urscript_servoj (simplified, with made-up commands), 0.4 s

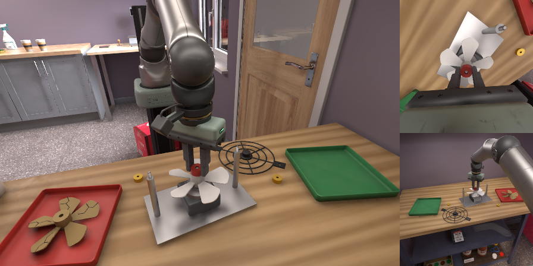R joints -6 57 -10 56 9 67 42, 724 21 958, 0 0 -100, -70 -71 0, 26. Torso joints 561. Base. Camera 1082 -63 1258, -84 22 -50, 27 96 -3
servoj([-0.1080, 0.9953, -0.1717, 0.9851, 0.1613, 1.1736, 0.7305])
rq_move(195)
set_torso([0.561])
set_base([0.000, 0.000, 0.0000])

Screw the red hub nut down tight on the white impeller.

servoj([-0.1231, 0.9941, -0.2032, 0.9868, 0.1841, 1.1721, 0.8662])
rq_move(255)
